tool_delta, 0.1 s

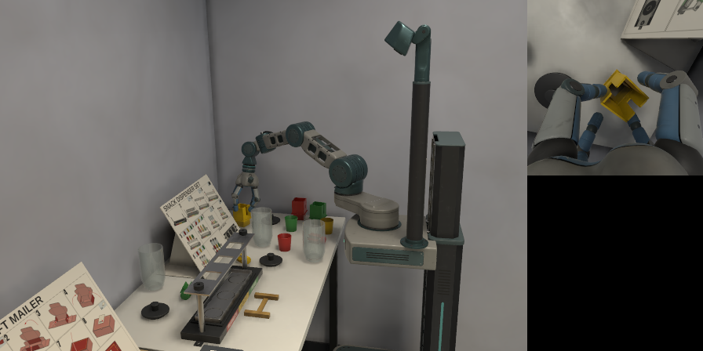R -115 769 2170, -15 97 -19, -81 -1 59, 52, tips 0 -32 157, 62 0 157, 0 39 160, -45 0 157. Base. Camera 851, -1 28 96, 100 4 0

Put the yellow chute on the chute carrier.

R500500500500500500486t500498499i500500500m500500499r500500500 B500500500
